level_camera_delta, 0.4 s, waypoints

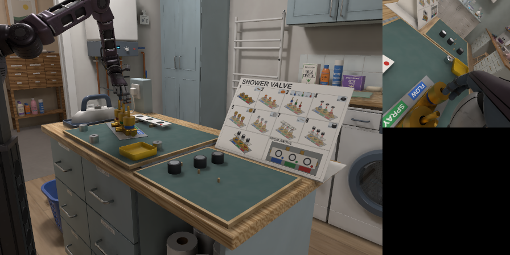R -302 220 1260, 0 100 0, 52 0 -85, 60, tips 12 3 104, 20 75 105, 5 76 105, -9 34 55, -19 34 49. Base. Camera 372, 0 27 96, 100 0 0

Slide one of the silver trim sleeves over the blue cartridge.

R513473481501439500489t500506500i500496500m500495500r500500499l501499501
